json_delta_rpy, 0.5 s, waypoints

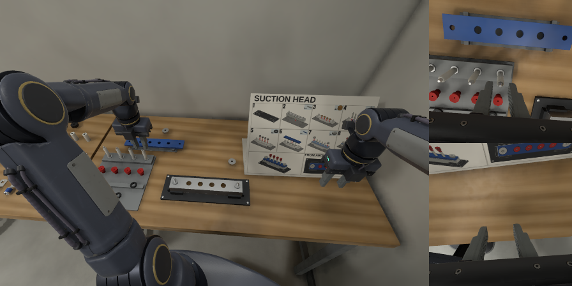R 438 -183 141, 0 0 -100, 29 -96 0, 40. L 395 451 91, 0 0 -100, 28 -96 0, 24. Base. Camera 46 29 632, 63 24 -74, 36 -93 0

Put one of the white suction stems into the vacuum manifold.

{"right": {"position": {"x": -0.1, "y": -0.1, "z": 0.0}}, "left": {"position": {"x": 0.1, "y": -0.6, "z": -54.5}, "rotation": {"roll": 0.0, "pitch": -0.1, "yaw": 0.0}}}
